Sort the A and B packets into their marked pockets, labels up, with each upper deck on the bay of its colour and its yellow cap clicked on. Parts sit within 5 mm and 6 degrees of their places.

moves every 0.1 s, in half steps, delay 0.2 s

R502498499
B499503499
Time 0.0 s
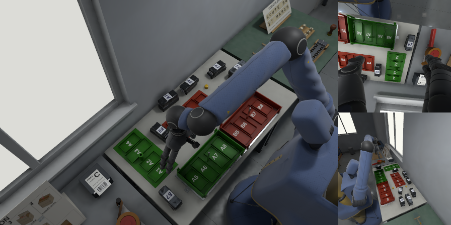C557 R497765372500600499436499423152t500408677i515590678m485590678e595685431

B496510496
B493521493
B490531490
B487540487
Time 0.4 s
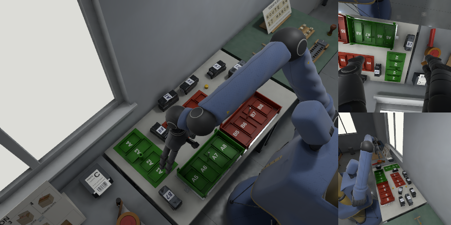C557 R496765370500600499435499424152t500408677i515590678m485590678e594685427

B485547484
B482554481
B481558480
B480562479
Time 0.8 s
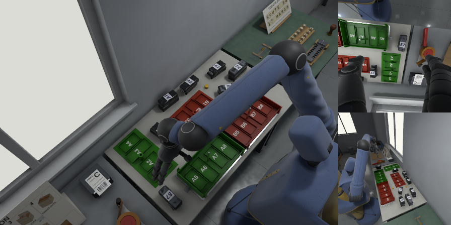C557 R489765358500600499432499426152t500408677i515590678m485590678e591685415

B480563479
B480562479
B481560480
B482555481
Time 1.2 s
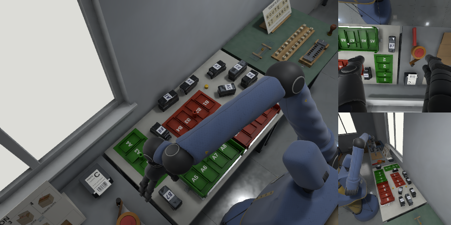C557 R478765342500600499428499431152t500408677i515590678m485590678e583685392

B483549483
B486542486
B489535489
B492525492
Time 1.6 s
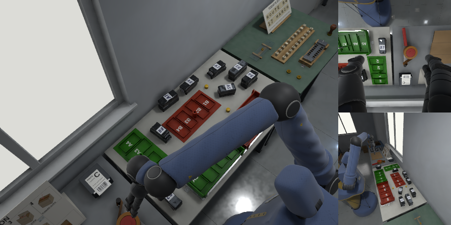C557 R467765327500600499424499435152t500408677i515590678m485590678e574685368

B495514495
hold
hold
hold
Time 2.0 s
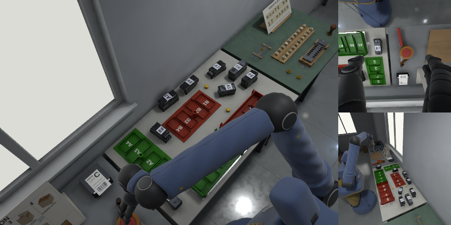C557 R463765322500600499423500437152t500408677i515590678m485590678e571685363

hold
R501498496
R501494499
R503488500e499492501
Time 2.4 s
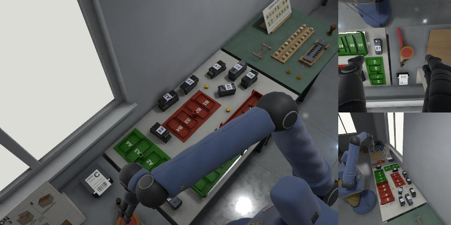C557 R463765323500600499423499437152t500408677i515590678m485590678e571685363

R501482499e497484503
R501476499e497478503
R501472499e497472503
R501464499e497466503
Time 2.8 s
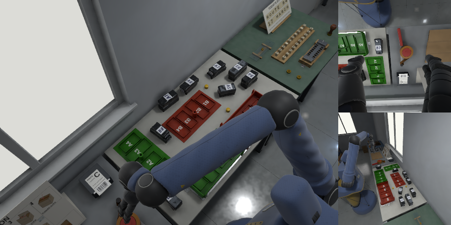C557 R463762323500600499423499437152t500408677i515590678m485590678e571681362

R503456497e499460501
R503450497e500458497
R501446499e501456493
R501452499e499460496
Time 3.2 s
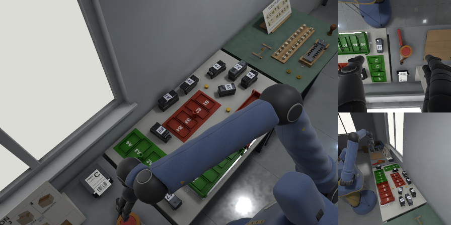C557 R464754323500600499423499437152t500408677i515590678m485590678e571675362

R500456497e497462500
R500458497e499462499
R501460499e499462501
R501460499e499462501
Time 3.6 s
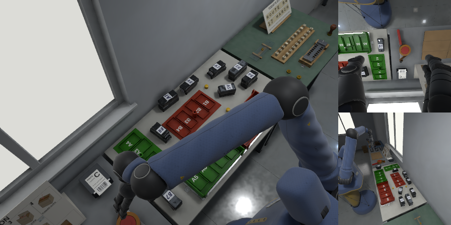C557 R463743323500600499423499437152t500408677i515590678m485590678e572663361

R501456499e497460500
R501458499e497460503
R503458497e497460503
R501458499e497462503
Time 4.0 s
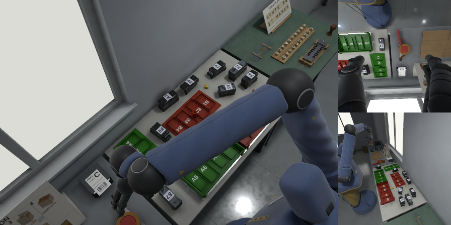C557 R463734323500600499423499437152t500408677i515590678m485590678e572654361

R501454499e499460499
R503458497e500460500
R503460497e499462501
R501460499e497462503
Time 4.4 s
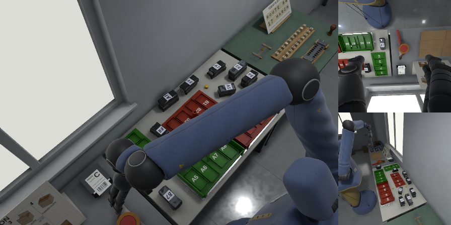C557 R463726323500600499423499437152t500408677i515590678m485590678e572648361

R501460499e497462503
R501460499e497462503
R501456499e497462500
R501456499e497460500
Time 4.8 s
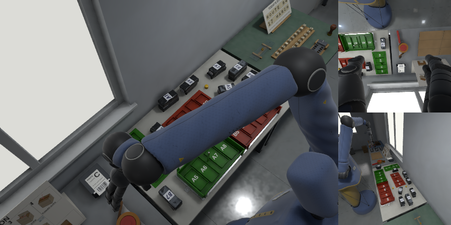C557 R464716323500600499423499437152t500408677i515590678m485590678e572637362

R501456496e499460499
R503458497e497462500
R503460497e497462503
R501460499e497460503
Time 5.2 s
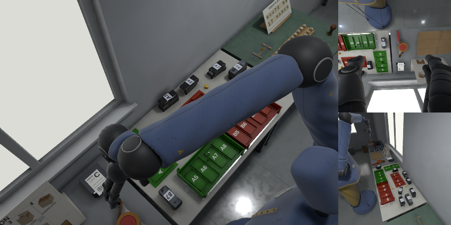C557 R463708323500600499423499437152t500408677i515590678m485590678e572630361

R501456499e499460501
R503456497e497462500
R503458497e497460500
R501460499e497460503
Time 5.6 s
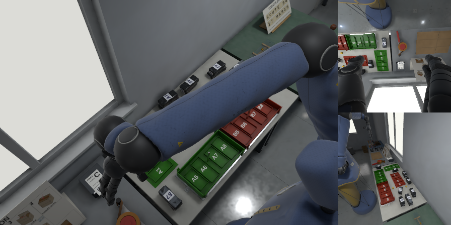C557 R464699323500600499423499437152t500408677i515590678m485590678e572621361

R501458499e497460503
R501456499e497460500
R503456497e497460500
R501456496e497460500
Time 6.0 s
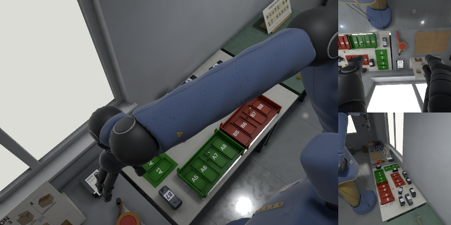C557 R464690323500600499423499437152t500408677i515590678m485590678e572612362

R500458497e499460501
R501460499e497460503
R504462499e496462507
R503468497e494466511
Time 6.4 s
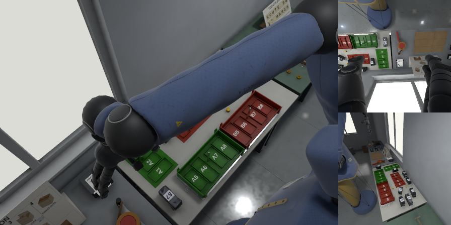C557 R463680323500600499423499437152t500408677i515590678m485590678e572600361

R501476499e496474507
R501484499e497486503
R503490497e499496501
Re499500499
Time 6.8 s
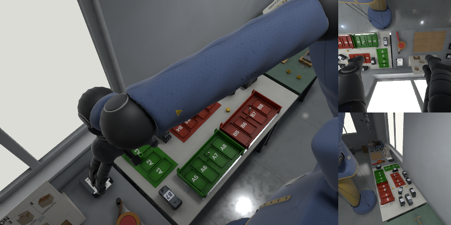C557 R463675323500600499423499437152t500408677i515590678m485590678e571594363

hold
hold
R503510500500492500500t500505500i500495500m500495500
R506526503500480500500t500512500i500488500m500488500
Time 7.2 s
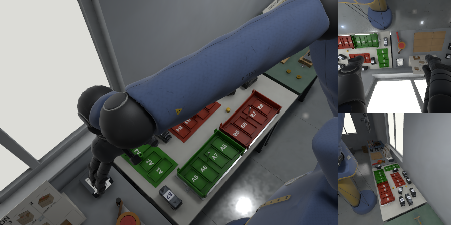C557 R463674323500600499423499437152t500408677i515590678m485590678e571594363

R507548510500466500500t500511500i500489500m500489500
R509566514500454500500t500510499i500490499m500490499
R511576514500448500500t500507499i500490499m500490499e497514548
R511580514500444500500t500506500i500489500m500489500e497514545
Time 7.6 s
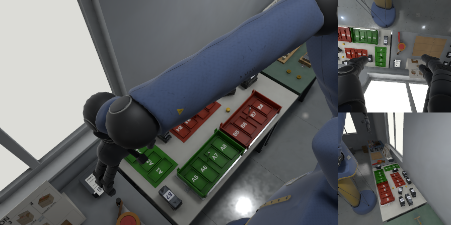C557 R464683325500600499436500423136t500420677i515578679m485578679e571595367

R513578513500444500500t500506500i500488500m500488500e494514540
R511580514500446500500t500507500i500488500m500488500e493516538
R511580514499446501500t500508500i500488500m500488500e493516533
R510580516499446501500t500508500i500488500m500488500
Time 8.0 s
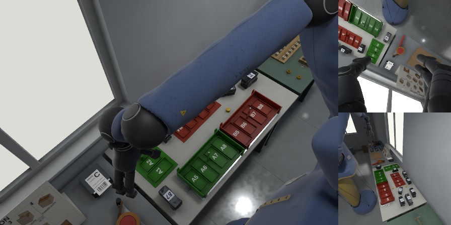C557 R467703329500600500479500402111t500429677i515563678m485563678e569599378

R510580516500446500500t500508500i500488500m500488500
R511580514500446500500t500509500i500488500m500488500
R510580513500446500500t500509500i500490500m500490500e484516516
R510582516500446500500t500510500i500495500m500495500e484514510
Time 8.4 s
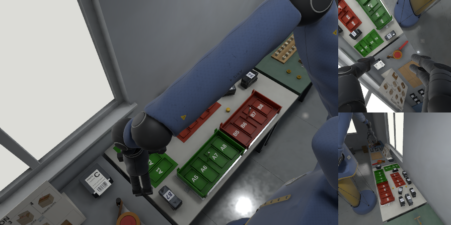C557 R468720333501600500516500401090t500438677i515550678m485550678e567602382

R511580514500446500500t500509500i500496500m500496500e482516507
R511578514499446501500t500511500e480518509
R511580514499446501500t500502500i500496500m500496500
R510580516500446500500t500508499i500492499m500492499
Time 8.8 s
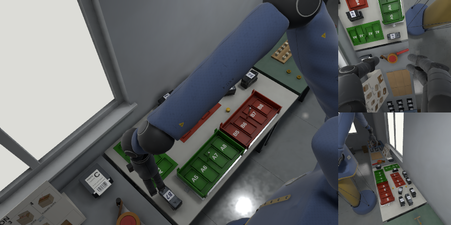C557 R471741336501600500559499420069t500451677i515542678m485542678e562606384

R510582516501446501500t500501500i500499500m500499500
R510580513501446501500t500508499i500497499m500497499e472520497
R511580514500444500500t500501500i500504500m500504500e470522493
R510580516499444501500e467528501
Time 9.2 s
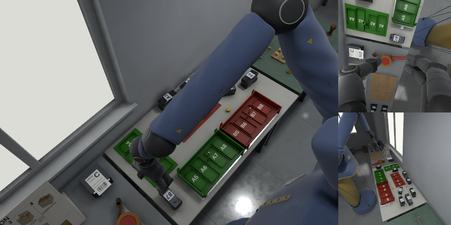C557 R473759340501600500587499451060t500456676i515538678m485538678e556610383

R510582516499446501500e460546528
R510580516500446500500e458562551
R510582516500446500500e459570555
R511578514500446503500e462576561
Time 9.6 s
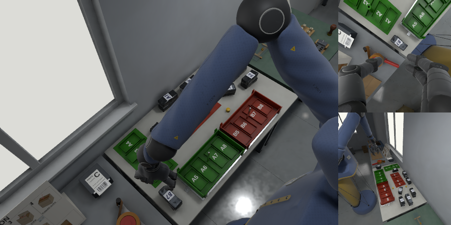C557 R474776343501600500599499486061t500457676i515541678m485541678e550616385

R511578514500446503500e462588569
R510578513501446501500e465590564
R510582513501446501500e465588550
R510580513500448500500e469592551
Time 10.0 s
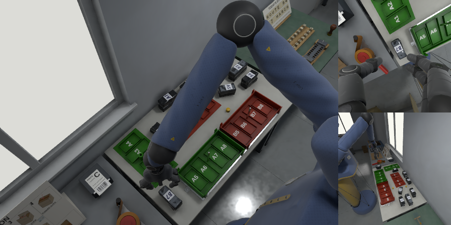C557 R476794347500600499596500527062t500457676i515541678m485541678e542633399

R507580510500456500500e472598554
R506582508501464501500e475594542
R506578506501472501500e476584530
R506572503501482501500e480590534
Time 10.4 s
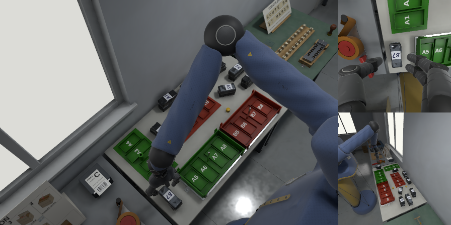C557 R478815351500600499578500563062t500457676i515541678m485541678e534658412

R503550500501492501500e487570527
R501530499
R500512497
hold
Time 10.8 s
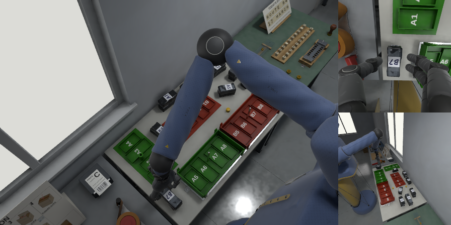C557 R479827352500600500572500569062t500457676i515541678m485541678e530672417

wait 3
R501498499
hold
R501496496
hold
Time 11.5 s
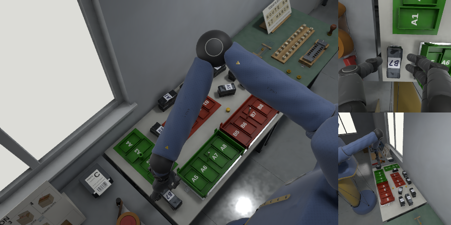C557 R479828351500600500572500569062t500457676i515541678m485541678e530672417

hold
R501498499
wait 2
R501506496
R504516493
R504524493
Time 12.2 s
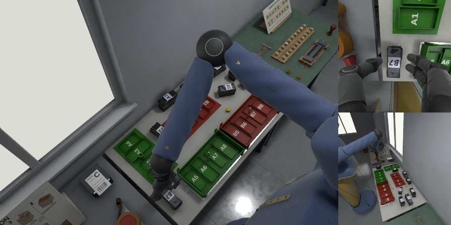C557 R479828351500600500572500569062t500457676i515541678m485541678e530672417

R504530493e494546514
R503530494e499562527
R501528499t500504500i500496500m500496500e499552521
R500520500500500500500
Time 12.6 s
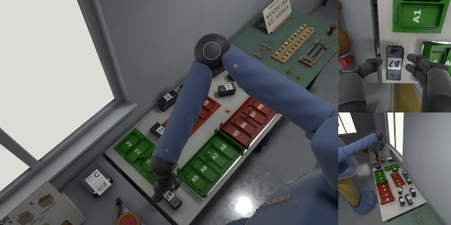C557 R480834350500600500572500569062t500457676i515541678m485541678e529681419

R501514499t500505500i500496500m500496500
R501506496t500505500i500496500m500496500
R501502496i500496500m500496500
R501502499t500504500i500496500m500496500
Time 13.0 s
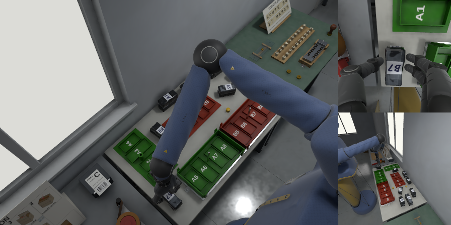C557 R480838350500600500572500569055t500461676i515538678m485538678e528685420

R501500499t500502500i500499500m500499500
R501484499t500505499i500497500m500497500
R504468501500502500500t500509498i500495499m500494499
R514446511500508500500i500494499
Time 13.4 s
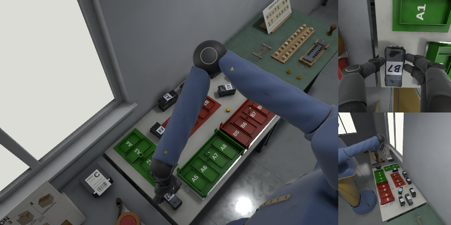C557 R480838350500600500572500569050t500463677i515535678m485536678e528685420

R528430523500518500500t500510498i500492499m500492499
R547430538500532500500
R564438555500546500500e571462565
R577450568500554500500m500492498e582468573
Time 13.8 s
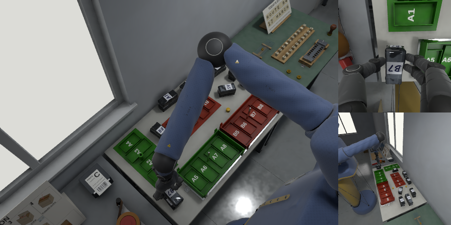C557 R484826354500600500579500561047t500465676i515535678m485535678e537676428

R586460575500560497500e591478579
R592470578500564497500e599490585
R592480578500564497500e603496580
R594484579500564497500e608498573
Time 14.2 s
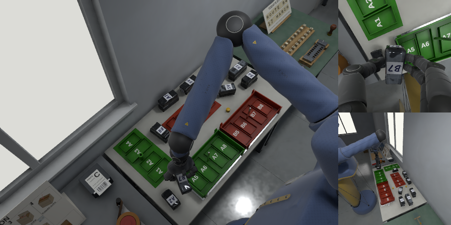C557 R502816369499600500597501523047t500465676i515535678m485535678e557670445

R591484579501564499500e612498569
R589484578501564499500e618496563
R591486576501564499500e623498558
R591486576501562499500e629500552
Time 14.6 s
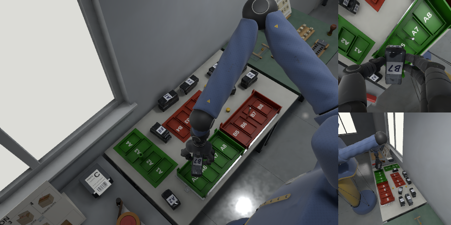C557 R520813385499600500598501479047t500465676i515534678m485535678e576669457

R592484578500564497500e637500546
R592484578500564497500e646498541
R589486578501564499500e644502531
R591486579501564499500e650506522
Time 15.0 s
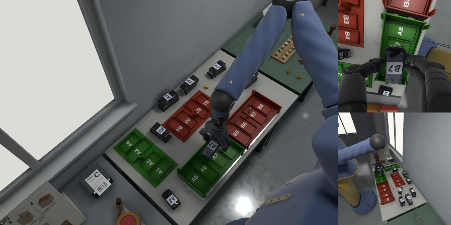C557 R543810405500600499572500431047t500465676i515534678m485535678e613669471

R589484578501562499500e654508515
R592484578501564499500e657512504
R592484578501564499500e657516495
R591484579501564499500e654522487
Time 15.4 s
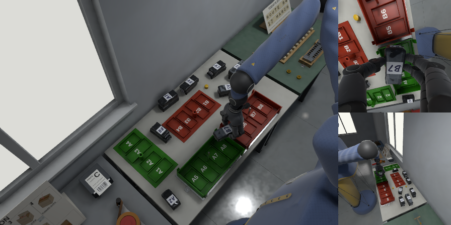C557 R564808423499600499531500405047t500465676i515534678m485535678e647670474

R588486579501564499500e650526480
R591492579501566499500e646534473
R591498576501564499500e634540467
R588510576503560497500
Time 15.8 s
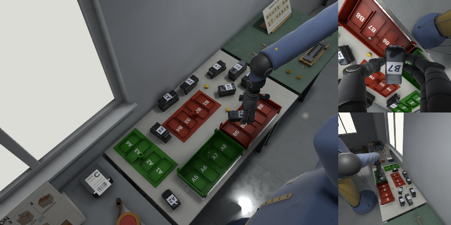C557 R584805441499600499482499402047t500465676i515534678m485535678e681676469

R578524569503556497500
R561540555501544499500e578570479
R544552541501532499500e552568487
R527570524501520499500e521552499
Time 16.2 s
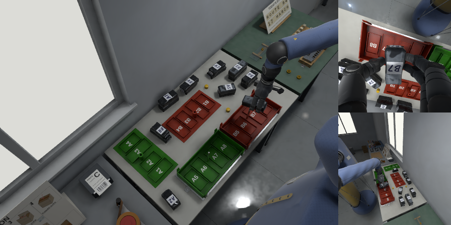C557 R603810456499600499441499419047t500465676i515534678m485535678e704688463

R511584511503508500500e496538507
R503590503503502500500e484534513
R500584497
R499558496
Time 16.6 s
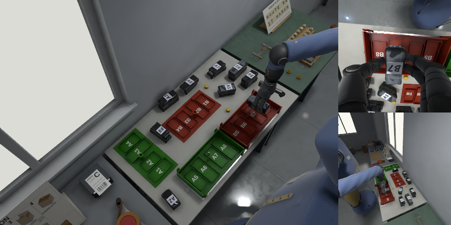C557 R608827461500600499431499428047t500465676i515534678m485535678e704697465

R500534497e500528503
R500512497
hold
R497496497
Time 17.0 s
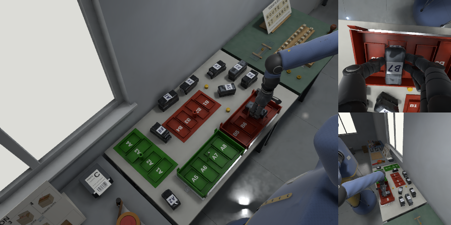C557 R608838462500600499431500428047t500465676i515534678m485535678e702701466

hold
hold
hold
hold
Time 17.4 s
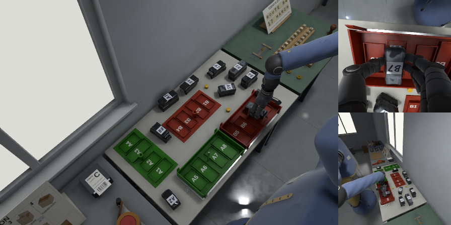C557 R608839462500600500431500428047t500465676i515534678m485535678e702702466

hold
hold
R499494496
hold
R497496497
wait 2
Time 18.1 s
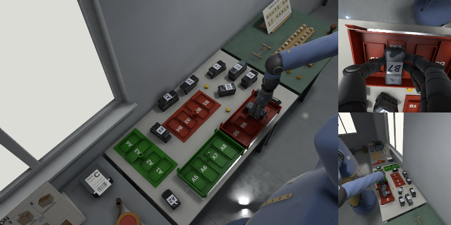C557 R608839461500600500431500428047t500465676i515534678m485535678e702702466

hold
R501498493501500507500
R503500489503500514500e561534470
R507502487503500517500e575540462
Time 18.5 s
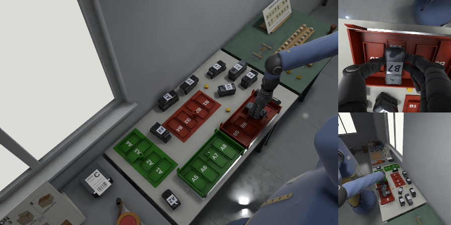C557 R608839461500600500431500428047t500465676i515534678m485535678e702702466

R506502489501502516500e568534463
R501504493501500510500e545530474
R499506496501500504500
R499508499500500503500
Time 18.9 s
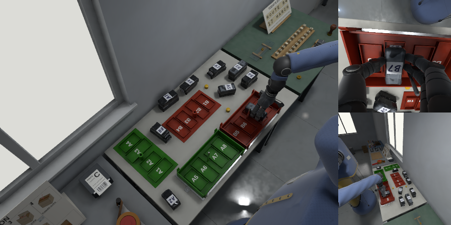C557 R609840459488599501431493428047t500465676i515534678m485535678e716710459

R499506499e513518493
R501506496e510520496
R501506496e507516499
R499506499e507514496
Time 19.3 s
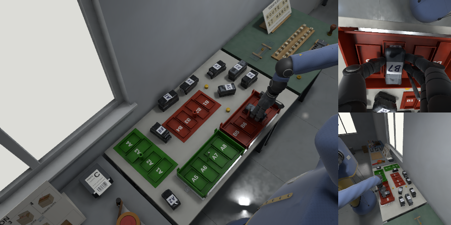C557 R608842460487599501431492428047t500465676i515534678m485535678e717712459

R500508497e508514497
hold
hold
hold
